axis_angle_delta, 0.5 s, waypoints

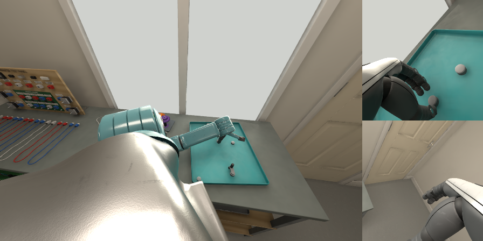R 459 -111 506, 0 0 -100, 100 0 0, 96, tips 15 -12 123, 21 106 124, 4 106 125. L 446 435 36, -1 0 -100, -58 -81 0, 29, tips 15 -25 124, 24 -68 126, 7 -69 125. Base. Head 71 42. Camera 93 79 577, 24 71 -66, 95 -32 0

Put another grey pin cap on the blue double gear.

right position: 0.0 0.0 0.0
left position: 0.0 0.0 -1.7; rotation: -0.17 -0.98 0.09 0.5; gripper: 2.9; thumb: 0.0 0.0 0.0; index: 0.0 0.0 0.0; middle: 0.0 0.0 0.0
base: 0.0 0.0 0.0
